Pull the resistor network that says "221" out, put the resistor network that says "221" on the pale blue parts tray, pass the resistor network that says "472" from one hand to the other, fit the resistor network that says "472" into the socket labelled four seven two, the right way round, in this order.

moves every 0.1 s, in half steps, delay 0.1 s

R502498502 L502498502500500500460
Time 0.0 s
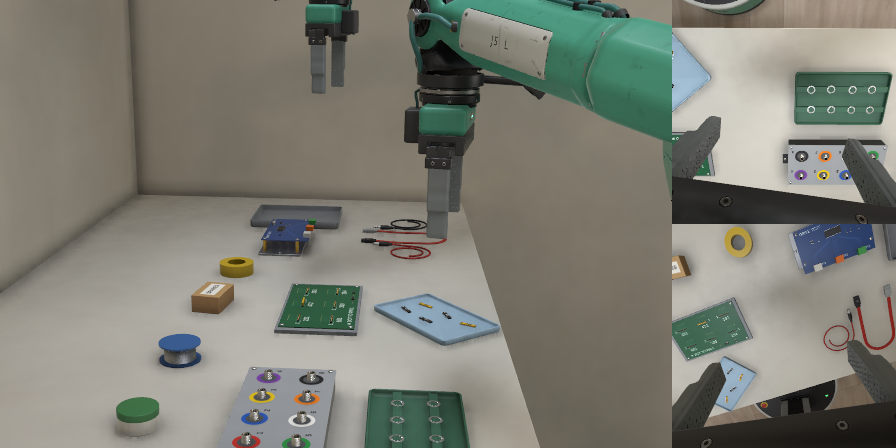C515 R497537589500600500523500597110e573495643 L531562472500600500476500403110e577520392

L495502514500508500460
L480510535500522500460
L463518560500536500460
L452526578500546500460
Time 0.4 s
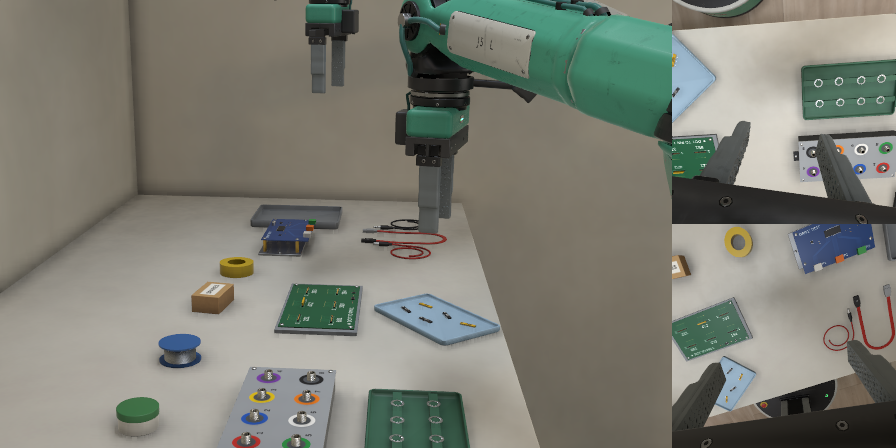C515 R497537589500600501523499597110e573495643 L526564478501600500462500408039e569518397

L446528585500550502477
L444528587500554502500e419480576
L444528587500554502500
L446528587500554502500
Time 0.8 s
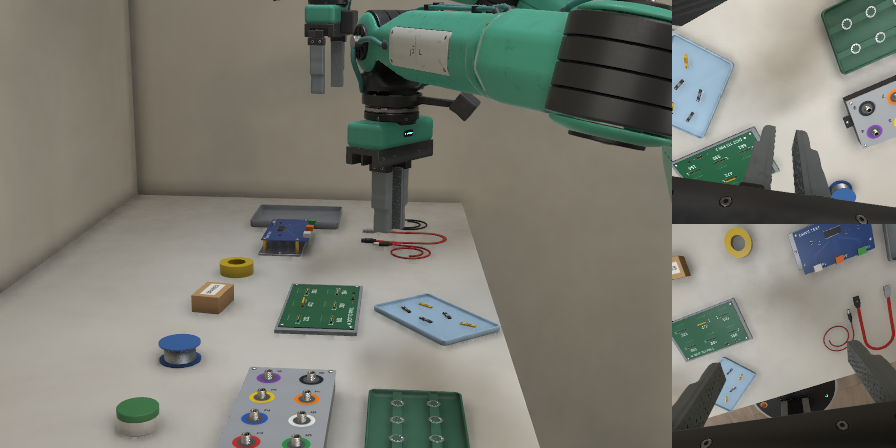C515 R497537589500600500523499597110e573495643 L513572499500600499426500432016e553514412

L444528589502554502500
L444528589502554502500
L444530587502552502500e442508589
L444530585500552502500
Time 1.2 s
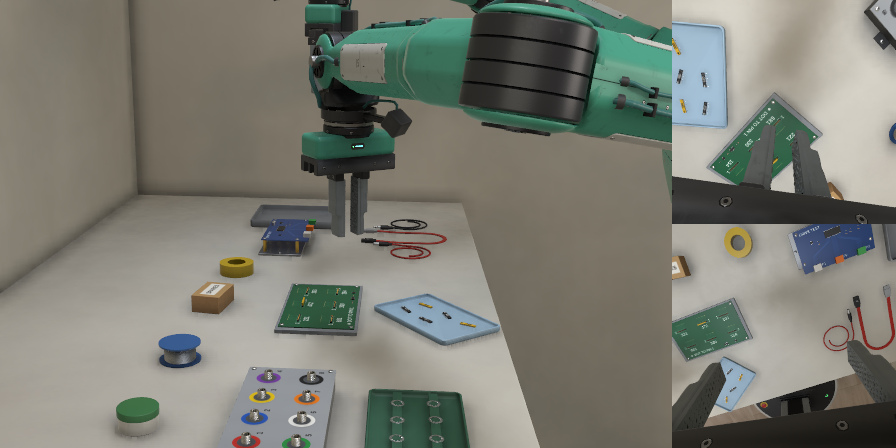C515 R497537589500600500523499597110e573495643 L502578515501600500408500462016e539515430

L444532585500554502500
L446534585502552502500
R504498500 L453540574502544502500
L465544554500534502500
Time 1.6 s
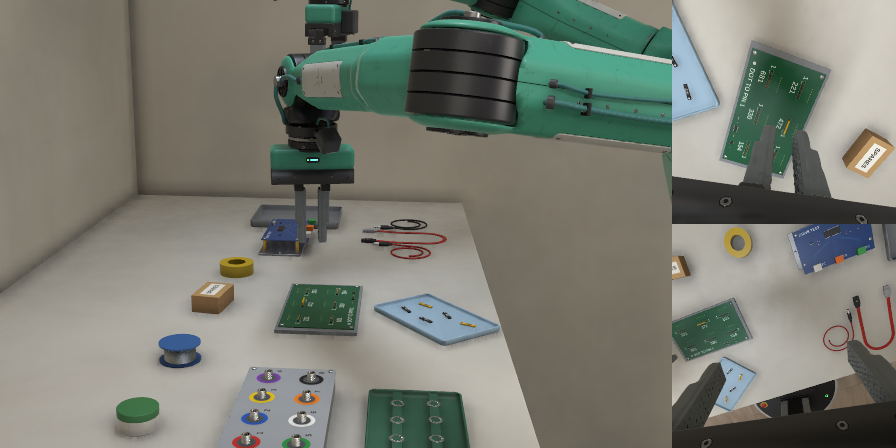C515 R497537589500600500523500597110e574494643 L490587534501600500400501501016e531520449

L479542531500520502500e484522545
L493534512e493514520
L500522502
hold
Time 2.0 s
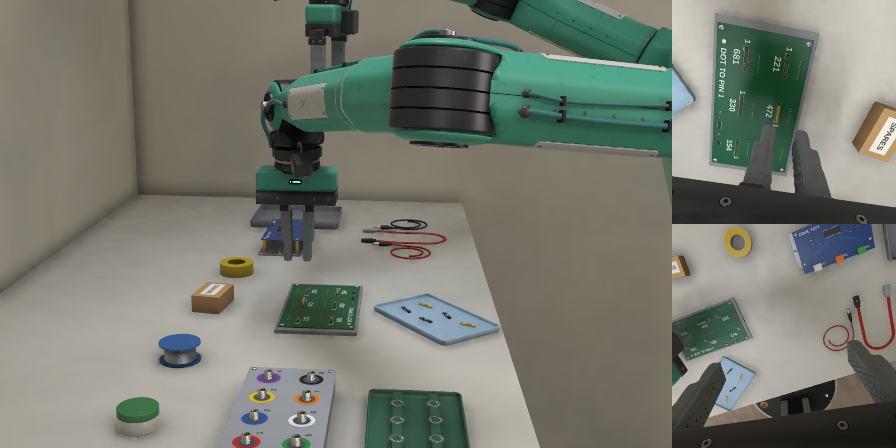C515 R497537589500600500523500597110e574494643 L488594537500600500400500507016e529524454

hold
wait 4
L504496500
hold
hold
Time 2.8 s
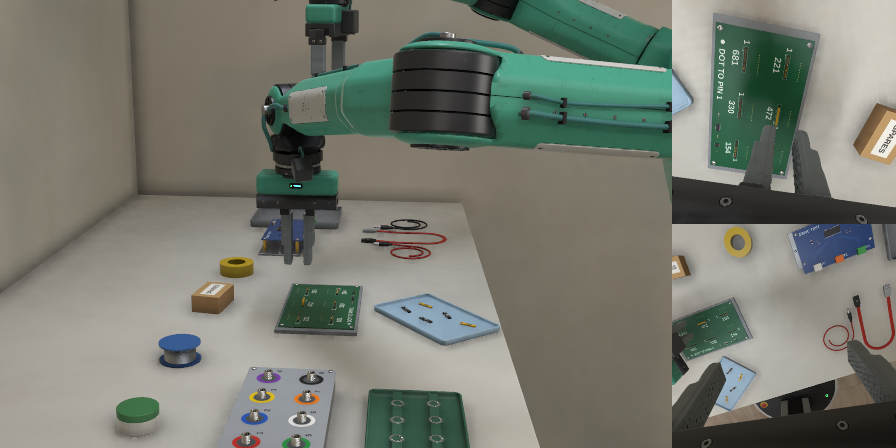C515 R497537589500600500523500597110e574494643 L488594537500600500400500507016e529524454

L502502500
L504520502500502500500
L508538506
L510548506
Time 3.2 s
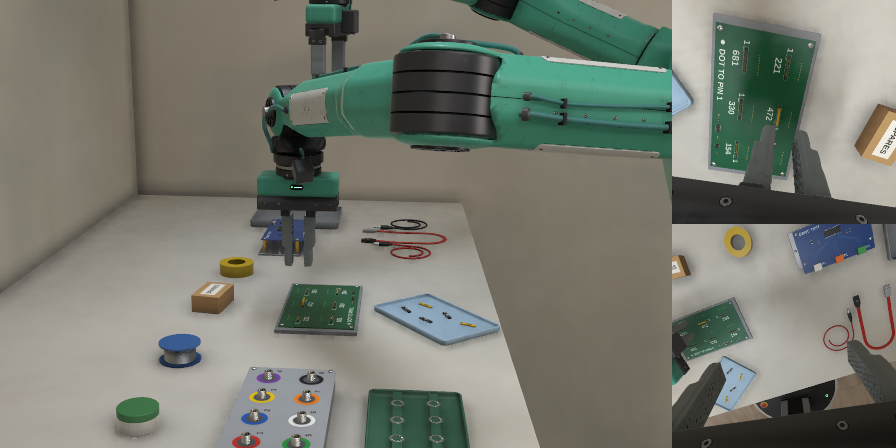C515 R497537589500600500523500597110e574494643 L488597537500600500400500507016e528526455

L508546506
L506538504
L504530502
L502522500
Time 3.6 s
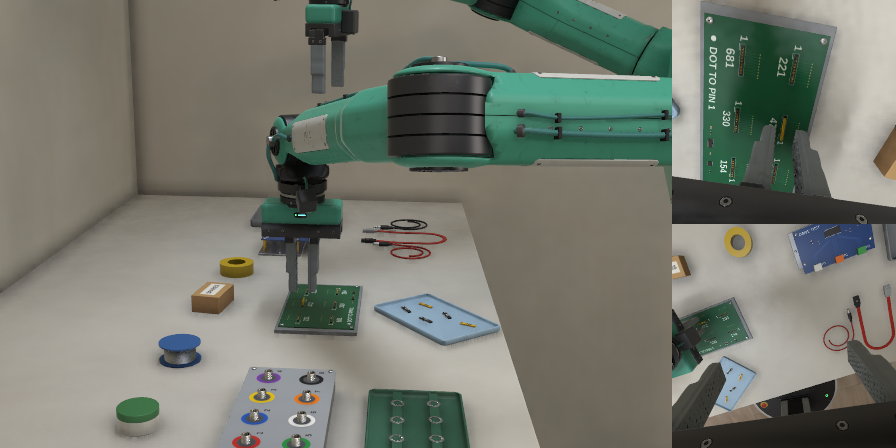C515 R497537589500600500523500597110e574494643 L490607538500600500400500508016e528531456

L502514500e498502508
Le498502506
hold
hold
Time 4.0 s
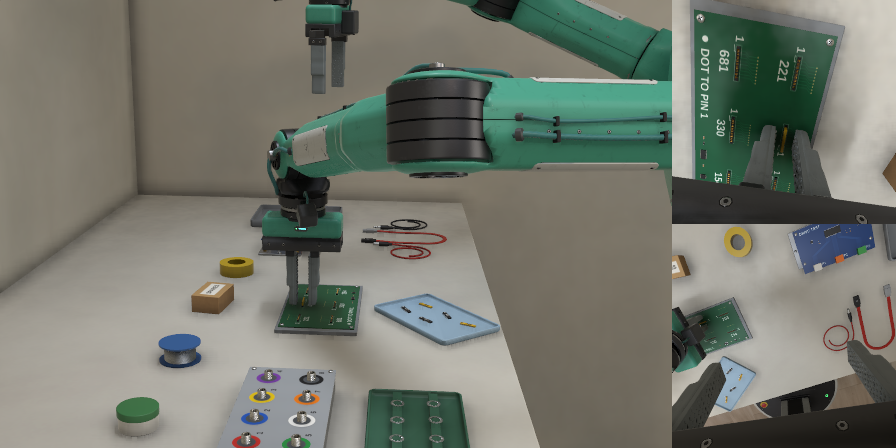C515 R497537589500600500523500597110e574494643 L490609538500600500400500508016e528531456

hold
hold
hold
L502498500500500500484
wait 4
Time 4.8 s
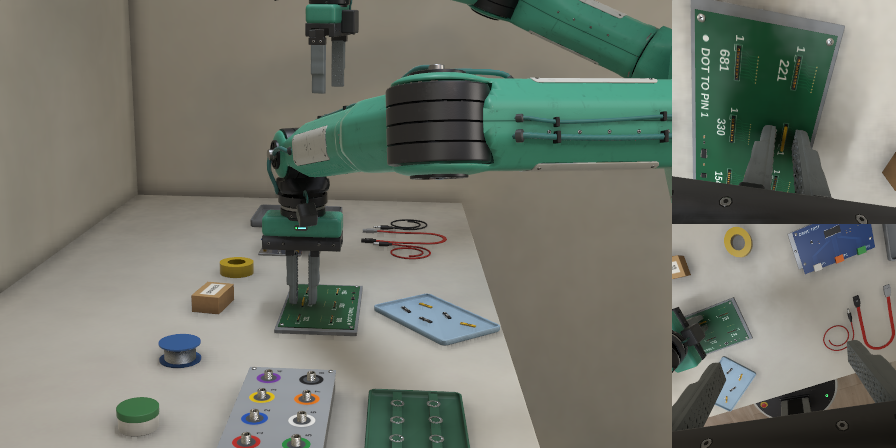C515 R497537589500600500523500597110e574494643 L490609538500600500400500508016e528531456

hold
hold
hold
L502494500
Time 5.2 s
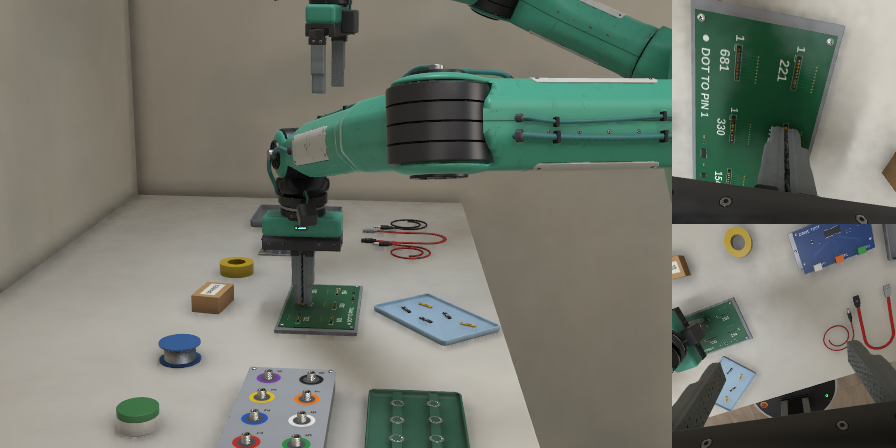C515 R497537589500600500523500597110e574494643 L490609538500600500400500507002e528531456

L502488500500500500500
L502478500
L502470500498500500500
L502462500
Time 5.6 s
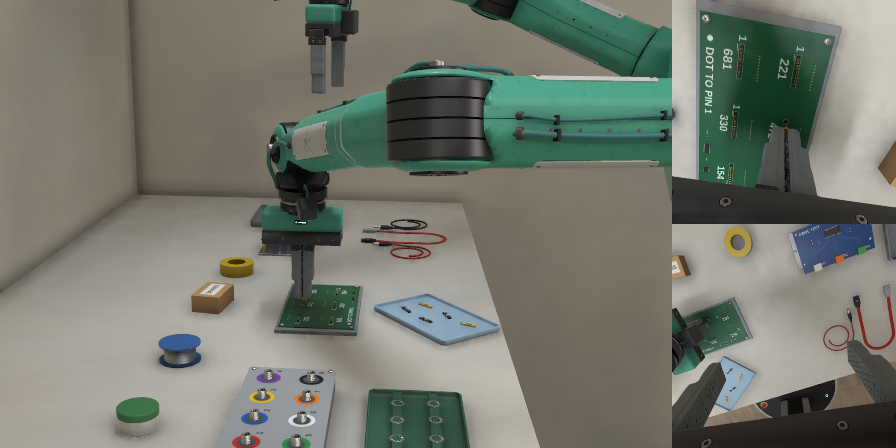C515 R497537589500600500523500597110e574494643 L490606538500600499400500507001e528530456

L502448502
L522448493502512502500e505472486
L555460481502530504500
L583474470502544504500
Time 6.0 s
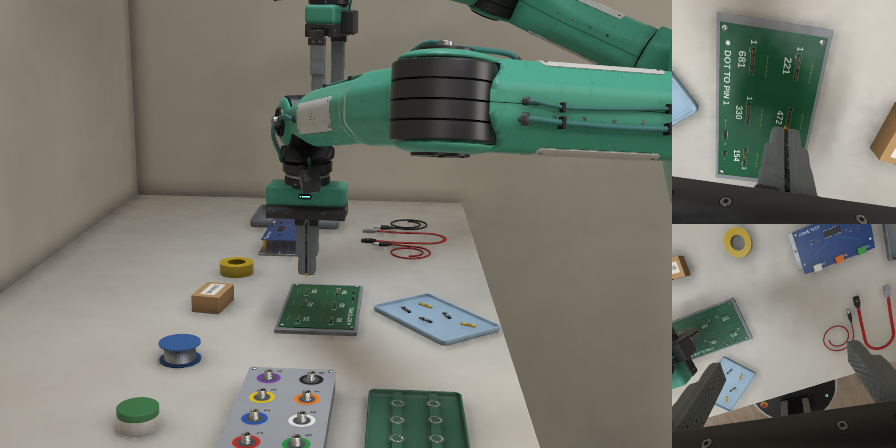C515 R497537589500600500523500597110e574494643 L495596536499600500402499517001e530524451

L591488468504550506500
L593498468504554506500e523500441
L595502467504554506500e525498443
L595504467502552504500e525498445
